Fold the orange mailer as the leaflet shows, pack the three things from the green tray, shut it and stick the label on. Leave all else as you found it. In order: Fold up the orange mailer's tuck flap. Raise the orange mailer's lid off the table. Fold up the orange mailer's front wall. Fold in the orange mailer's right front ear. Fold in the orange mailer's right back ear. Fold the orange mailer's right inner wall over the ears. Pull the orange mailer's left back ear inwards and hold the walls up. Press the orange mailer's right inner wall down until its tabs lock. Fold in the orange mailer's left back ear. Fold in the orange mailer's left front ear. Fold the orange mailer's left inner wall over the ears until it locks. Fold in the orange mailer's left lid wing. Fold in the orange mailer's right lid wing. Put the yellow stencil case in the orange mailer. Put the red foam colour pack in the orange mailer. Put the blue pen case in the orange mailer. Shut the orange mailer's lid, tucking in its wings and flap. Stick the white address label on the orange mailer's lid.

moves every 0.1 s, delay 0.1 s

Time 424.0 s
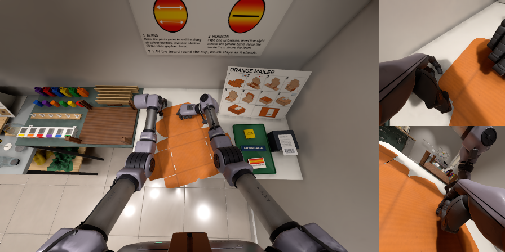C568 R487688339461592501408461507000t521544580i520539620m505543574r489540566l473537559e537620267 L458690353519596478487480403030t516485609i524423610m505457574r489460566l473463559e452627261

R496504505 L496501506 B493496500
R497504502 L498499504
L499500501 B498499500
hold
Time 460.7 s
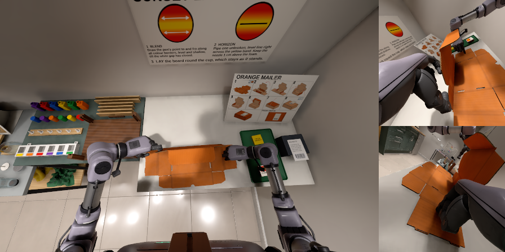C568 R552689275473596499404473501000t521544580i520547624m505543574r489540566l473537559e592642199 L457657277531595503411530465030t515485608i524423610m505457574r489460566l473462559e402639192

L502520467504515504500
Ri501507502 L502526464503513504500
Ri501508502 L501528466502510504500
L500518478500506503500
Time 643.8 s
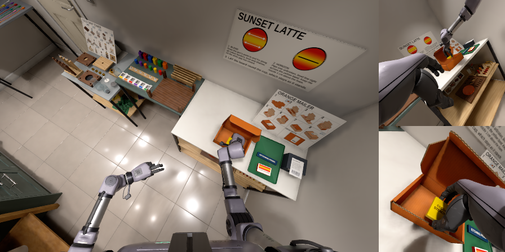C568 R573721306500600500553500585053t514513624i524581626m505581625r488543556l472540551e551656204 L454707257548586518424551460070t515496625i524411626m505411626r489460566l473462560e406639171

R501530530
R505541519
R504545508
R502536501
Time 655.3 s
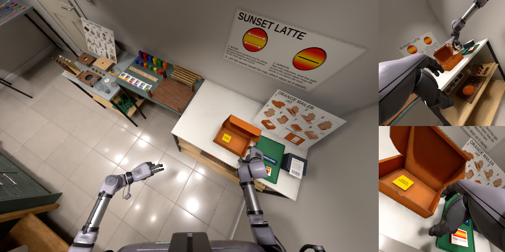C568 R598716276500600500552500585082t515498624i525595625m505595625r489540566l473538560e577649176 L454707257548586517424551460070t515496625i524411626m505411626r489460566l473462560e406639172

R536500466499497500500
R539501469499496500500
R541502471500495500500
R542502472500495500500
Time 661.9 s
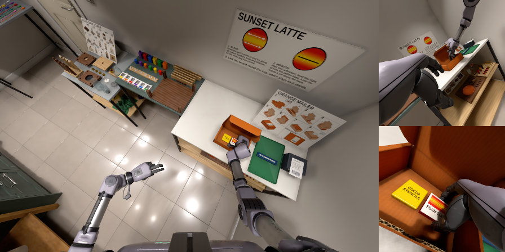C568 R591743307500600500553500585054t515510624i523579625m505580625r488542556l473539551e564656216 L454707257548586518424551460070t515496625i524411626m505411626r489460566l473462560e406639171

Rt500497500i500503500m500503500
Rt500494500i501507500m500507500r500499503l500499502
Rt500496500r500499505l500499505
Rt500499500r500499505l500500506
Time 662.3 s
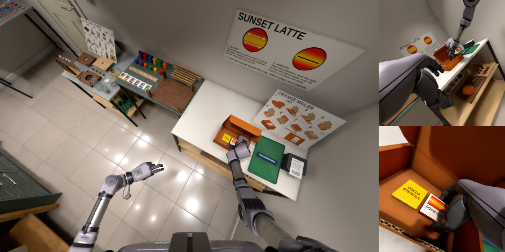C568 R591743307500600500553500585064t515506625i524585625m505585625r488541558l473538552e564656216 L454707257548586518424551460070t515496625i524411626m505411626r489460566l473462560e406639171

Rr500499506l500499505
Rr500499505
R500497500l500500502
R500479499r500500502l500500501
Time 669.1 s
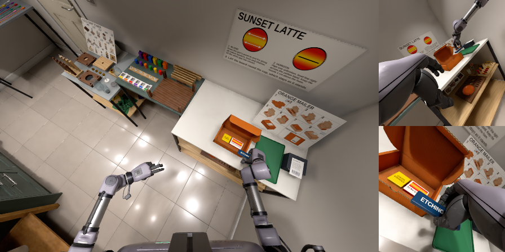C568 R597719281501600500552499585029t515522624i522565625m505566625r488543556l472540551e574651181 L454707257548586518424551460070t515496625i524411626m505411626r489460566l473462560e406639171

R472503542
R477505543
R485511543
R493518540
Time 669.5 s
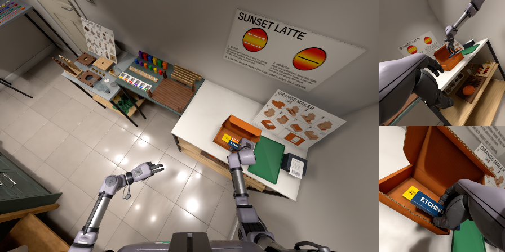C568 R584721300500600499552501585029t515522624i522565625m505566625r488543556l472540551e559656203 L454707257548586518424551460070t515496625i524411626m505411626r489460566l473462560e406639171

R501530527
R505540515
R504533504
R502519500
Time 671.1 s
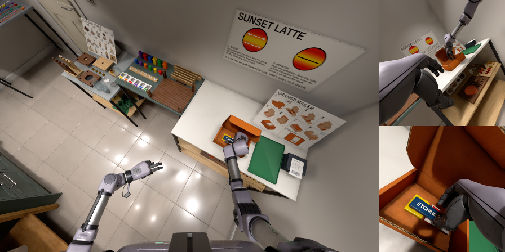C568 R583726309500600500552500586033t515520624i522568625m505568625r488543556l472540551e559656212 L453707260549585520425553460070t515496625i524411626m505411626r489460566l473462560e405639173

R482476473502490501500t500496500r500497506l501498505 L497500503
R483484475504485502500t500499500r500498507l501498506 L498500504501499500500
R484488478505482502500r500499505 L499500504
R484489479505482502500r500500504l500500503 L498500504501500499500
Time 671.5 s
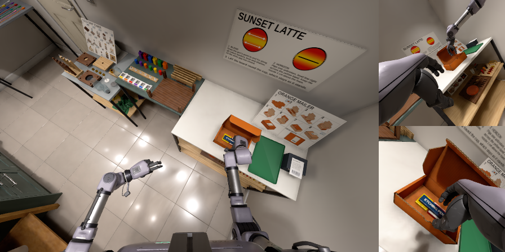C568 R574716297498600506533495594045t515516624i523576625m505576625r489540564l473538558e556655192 L452707262549584522426554460070t515496625i524411626m505411626r489460566l473462560e405640174

R484490480504482502500t500501500 L497500504501500499500
R484491481504482503500l500500501 L497500504501499500500
R486491481505482503500 L499500503501499500500
R486491481505482502500 L498500503
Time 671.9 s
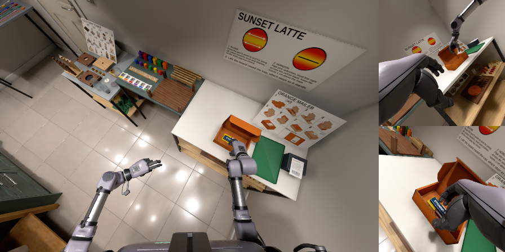C568 R567712289493599511508489599045t515517624i523576625m505577625r489540566l473538559e557653181 L451707263550584523427555460070t515496625i524411626m505411626r489460566l473462560e404640176

R486492481505482502500 L498500504501500499500
R486492482505482503500 L498500504
R487492483504482503500 L498500504501499500500
R486492483504482503500 L498500504501499500500
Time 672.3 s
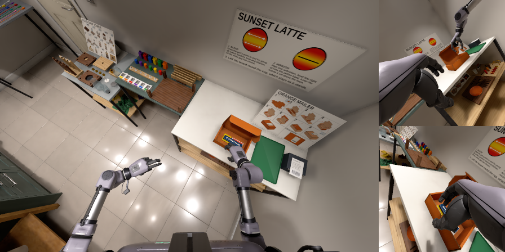C568 R561708281487598516481482597045t515517624i523576625m505577625r489540566l473538559e563650172 L450707265550583524427556460070t515496625i524411626m505411626r489460566l473462560e404640177

R486492483505482502500 L497500504501499499500
R487493482505482502500 L498500503
R486493482504482503500 L498500503501500500500
R486492483504482503500 L498500503501500500500
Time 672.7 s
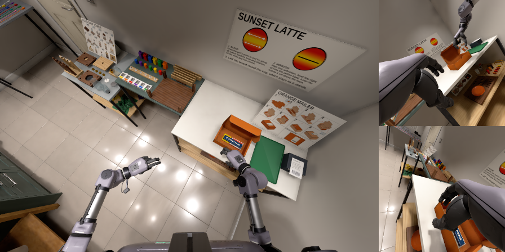C568 R555705275481596518460475588045t515517624i523576625m505577625r489540566l473538559e568647168 L449707266551582526428557460070t515496625i524411626m505411626r489460566l473462560e403640178

R487492483504482503500 L497500504501499499500
R487492482504482503500 L498501504501499499500
R486492482505482502500 L498500504
R487493484504483502500 L498500504501500500500
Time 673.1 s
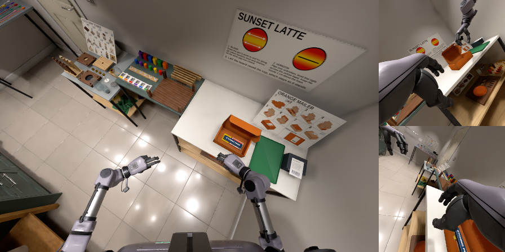C568 R548700267473594519437468570045t515517624i523576625m505577625r489540566l473538559e578643164 L448707268552581527429558461070t515496625i524411626m505411626r489460566l473462560e403640180

R492496490502489502500
hold
hold
hold
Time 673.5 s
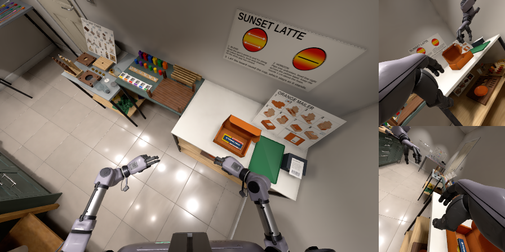C568 R546699264470594518431465563045t515517624i523576625m505577625r489540566l473538559e581642164 L447707269551581528429559461070t515496625i524411626m505411626r489460566l473462560e403641180

hold
hold
R500501500
hold
R500501501
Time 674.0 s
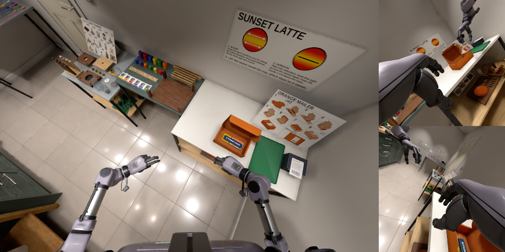C568 R546699264469594518431465564045t515517624i523576625m505577625r489540566l473538559e581642164 L448707269551581528429559461070t515496625i524411626m505411626r489460566l473462560e403641180

hold
R500500500
hold
B502499497
B509496487
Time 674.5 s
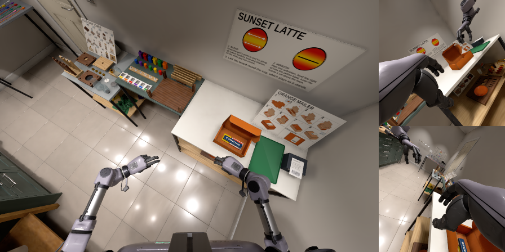C568 R546700264469594518431465564045t515517624i523576625m505577625r489540566l473538559e581642164 L448707269551581528429558461070t515496625i524411626m505411626r489460566l473462560e403641180

B517492473
B526488459
B533484447
B539480438
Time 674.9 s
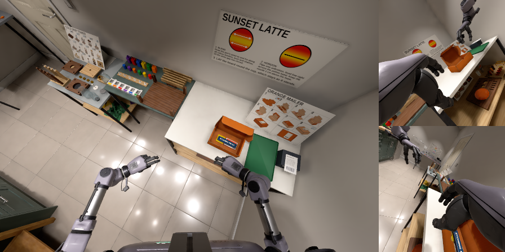C569 R545697264470593519433465566045t515517624i523576625m505577625r489540566l473538559e577640163 L447705273552581526428558464070t515496625i524411626m505411626r489460566l473462560e399638185

B543478432
B545476427
B545476426
B544476427
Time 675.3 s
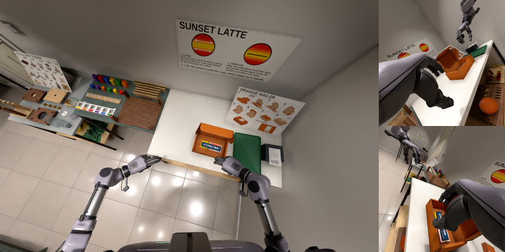C569 R544696266470593518432465564045t515517624i523576625m505577625r489540566l473538559e578638165 L446704273552581527428559462070t515496625i524411626m505411626r489460566l473462560e399637179

B542478432
B537481441
B531485450
B523489463
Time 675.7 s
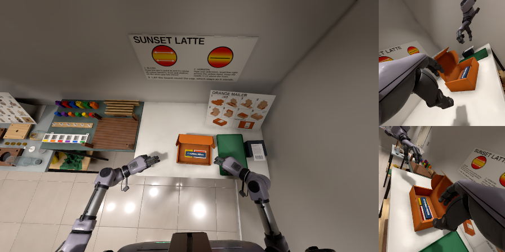C569 R553695264470593519432465565045t515517624i523576625m505577625r489540566l473538559e586637163 L455702271552581527428559463070t515496625i524411626m505411626r489460566l473462560e408636183

B514493477
B505497491
hold
hold
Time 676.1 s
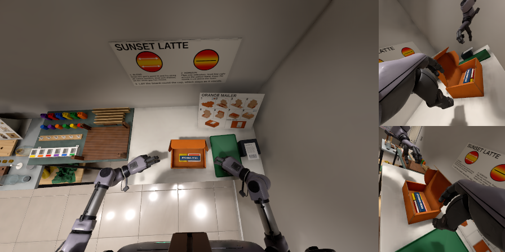C569 R543694265469594518431465563045t515517624i523576625m505577625r489540566l473538559e579636165 L445702270551581528429558461070t515496625i524411626m505411626r489460566l473462560e400635181

hold
hold
R499488519501496500500t500498500i500502500m500502500 L503502510501501499500
R497476538501492500500t500495500i501506500m500505500 L505504521501501498500
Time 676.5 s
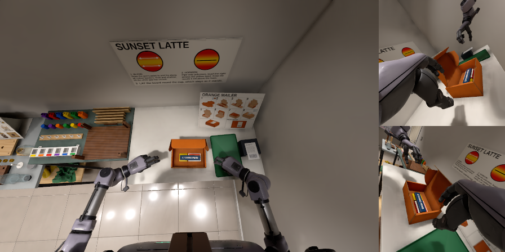C569 R543692268469593517430465562045t515517624i523577625m505577625r489540566l473538559e579638168 L445702271552581528429559462070t515496625i524411626m505411626r489460566l473462560e401636183

R494473549501490500500t500491500i501509500m500509500 L507504528502501497500
R488478546501491500500t500489500i501510500m500510500 L506505525501502497500
R479485545500493500500t500489500i501510500m500511500 L505505524501502497500
R472493543500494500500t500490500i501510500m500510500 L506504525502502498500
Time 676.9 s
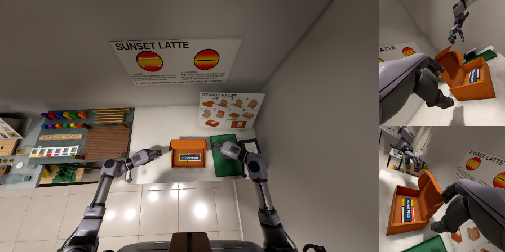C569 R539683286467593515423464553065t515507624i524587625m505587625r489540566l473538559e577645185 L448704281556578528431563464070t515496625i524411626m505411626r489460566l473462560e406641191

R466501541500495501500 L507505524502501498500
R467510536499497500500 L509505522501501497500
R476526524499498500500 L513504516501501498500
R486538512 L516502510501501499500
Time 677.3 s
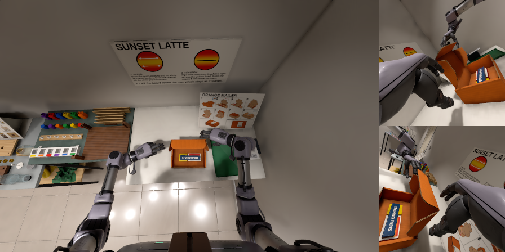C569 R525686302466593512420464548082t515499624i525595625m505595625r489540566l473538559e558651206 L452706291560575529433566467070t515496625i524411626m505411626r489460566l473462560e412645202

R497528503 L512502503
hold
R500501500
hold
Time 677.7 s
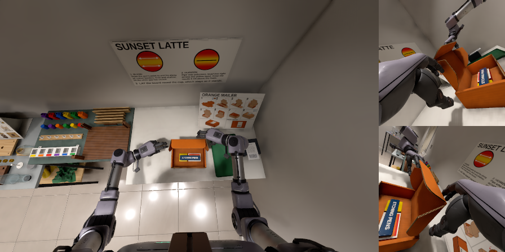C569 R523695304465593511419464547082t515498624i525595625m505595625r489540566l473538559e554651210 L455706293560574529433567468070t515496625i524411626m505411626r489460566l473462560e416646205

hold
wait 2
R500499500
hold
hold
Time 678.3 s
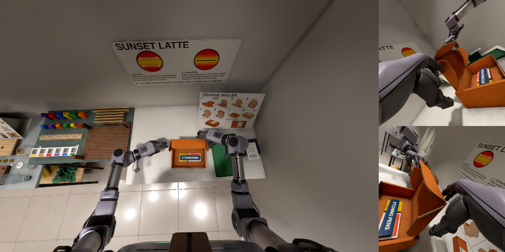C569 R523695304466593512420464547082t515498624i525595625m505595625r489540566l473538559e554651210 L455706293560574529433567468070t515496625i524411626m505411626r489460566l473462560e416646205

hold
R492500495 L508499498
R484500491 L515499496
R483501489 L516500495
R487500490 L512501496
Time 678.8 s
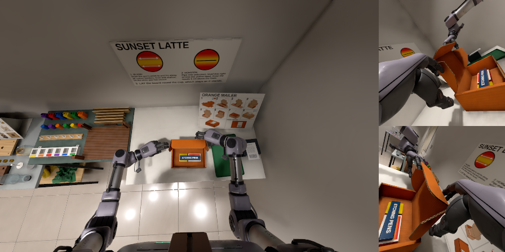C569 R519695302466593512420464548082t515498624i525595625m505595625r489540566l473538559e548651207 L459706292560574529433567468070t515496625i524411626m505411626r489460566l473462560e419647203

R492500488501500500500 L507501497
R496500485503500500500 L502502495501500500500
R499503483506501500500 L500504491502500500500
R500506482509501500500t501502501 L500507488503500500500i500498500
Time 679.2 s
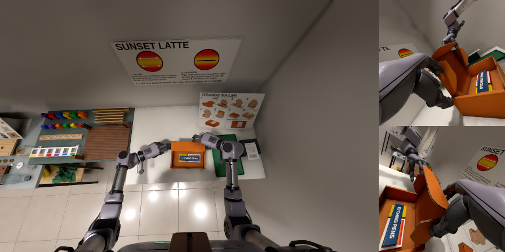C569 R516695296466593515420463547083t514497624i525595625m505595625r489540566l473538559e545650200 L462707290560574530433567469069t515496625i524412626m505411626r489460566l473462560e420647201

R501509481510501500500 L501509487503500500500
R501511481510501500500i500499501 L501509487504500500500
R501512483510502500500t502502500 L501509488504500500500i500498499
R500513484510502500500 L500511488503500500500
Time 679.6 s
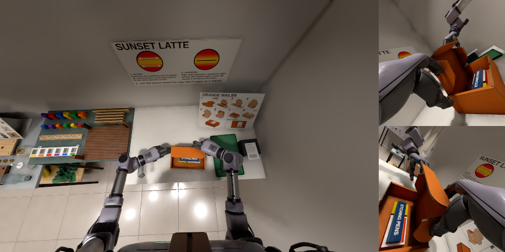C569 R516699289466590529420457542083t515498625i525597625m505595625r489540566l473538559e546648188 L462710285560572534433569472070t515496625i524411626m505411626r489460566l473462560e420647198

R500514485510501500500t500503500i500497500m500498500 L500512490503500500500
R500515486511501500500t500508501i500495500m500495500r500500498l500500498 L500512491503500500500
R501515487511501500500t500511502i500494501m500494500r500500497 L500512491503500500500
R502516488510501500500t501506501i500497501m500498500r500500497l500500497 L500513492504500500500
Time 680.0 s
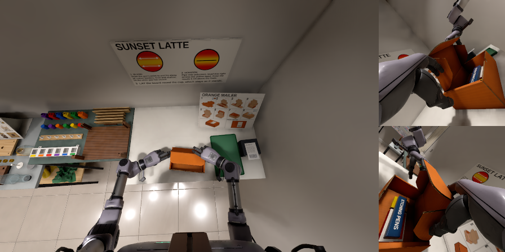C569 R516704283467584543421451537077t515501625i525593625m505592625r489540565l473538558e548646180 L462715280560571537433570475070t515496625i524410625m505411626r489460566l473462560e420647198

R502517489511501500500i500497500m500498500r500500497 L500514493504500500500
R503516491510501500500t500498499m500500499r500500497l500500498 L500514494503500500500i500500501
R507515493506501500500t500497499i500500499r500501498l500501498 L496513495503500500500
R510515493m500501500l500501499 L492512497503500500500
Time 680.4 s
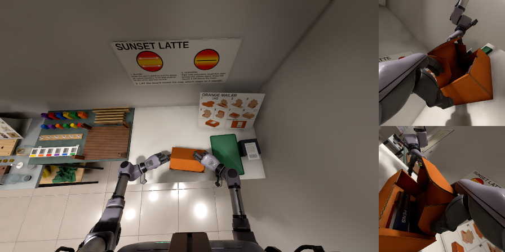C569 R517710280468578554422446531071t515505625i524591626m505589625r489540561l473538556e552646178 L462720278560568541433571479070t515496625i524410625m505411626r489460566l473462560e421648200

R511515493t500498500m500502501r500500501l500500501 L488510499503500501500
R511512495t500496500i500501501m500505501r500499506l500499505 L486505501503500501500
R508495508497497499500i500501501 L484487506500500501500
R504478522493495498500m500503500 L484466507497499501500
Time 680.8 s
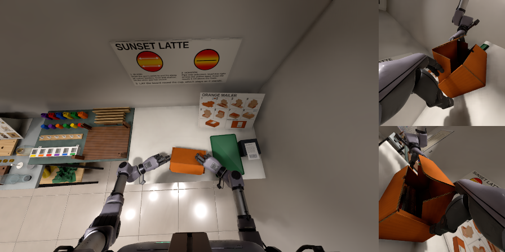C569 R522715278468577556422446531081t515500625i525598625m505593626r489540564l473537558e559646179 L456724278560567544433572482070t515496625i524410626m505411626r489460566l473462560e418647204

R500480530491492497500i500497501 L490455495496497504500
R499492529490490496500i500499500 L500454480497495505500
R500500527489489495500 L508457471497494506500
R500502528489489494500 L513458472496494506500
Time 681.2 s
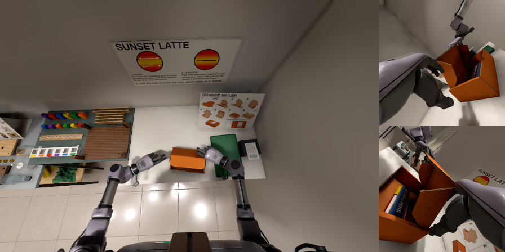C569 R523709289466585540416453527082t515499625i525595626m505595626r489540566l473537559e557650193 L453705274553573543429566475070t515496625i524410626m505411626r489460566l473462560e409639180

R500504529489488494500 L522461481491496504500
R500506528489488494500 L529465493487498502500
R499507528489488494500 L533475508484500501500
R497510527490489494500 L532484516482501500500
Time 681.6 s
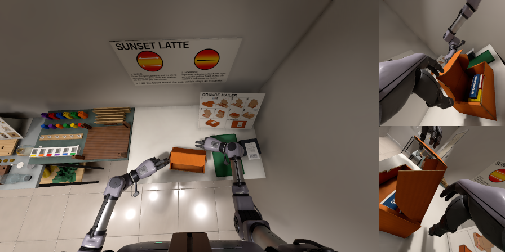C569 R523712300468593520408464518082t515499625i525595626m505595626r489540566l473537559e555650217 L463690267546582534427557463070t515496625i524410626m505411626r489460566l473462560e418638169

R493517525491490495500 L531490522481501499500
R488524519492491496500 L530493523482502498500
R478527508495495498500 L530496524482503498500
R468527500 L531496525482503498500
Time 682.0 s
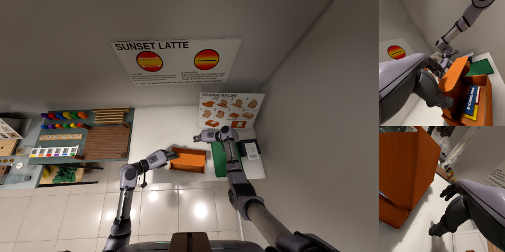C569 R519720309472596503404472509082t515499625i525595626m505595626r489540566l473537559e550645238 L476686275548587509427546450070t515496625i524410626m505411626r489460566l473462560e441648184

R461522494500500499500 L530496524482503497500i500501500
R459515493 L529496523483502498500
R473507496 L518496515489501499500
L506498505
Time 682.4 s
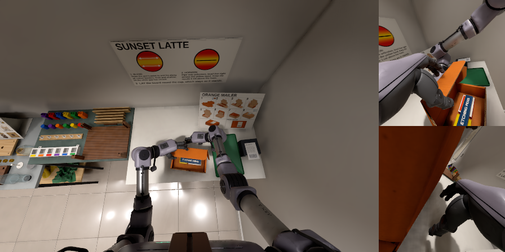C569 R504728307472596502404472509082t515499625i525595626m505595626r489540566l473537559e542643242 L488685283551585487426536443071t515496624i524411626m505411626r489460566l473462560e454650198

L500500500
R500500500
R502499501 L498500498
R514494500 L488498490
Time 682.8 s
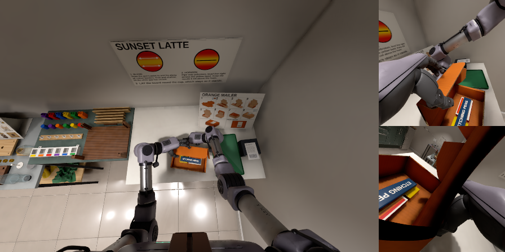C569 R502729307473596503404473509082t515499625i525595626m505595626r489540566l473537559e541642242 L490684285551584484426534442070t515496624i524411626m505411626r489460566l473462560e455650200

R527488498 L477495483
R530482497 L467494487
R526476497 L462494497
R523472498500501501500 L458496505
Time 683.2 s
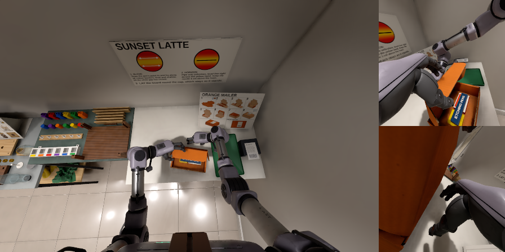C569 R511724306473596503404473509082t515499625i525595626m505595626r489540566l473537559e546645237 L481683280551585484426534442070t515496625i524411626m505411626r489460566l473462560e444650195

R521472495500504501500 L460500507501501499500
R521472492500509502500 L463508509505502498500
R517474490499512503500 L469515511509502497500
R516478489499514503500 L477522512513502497500
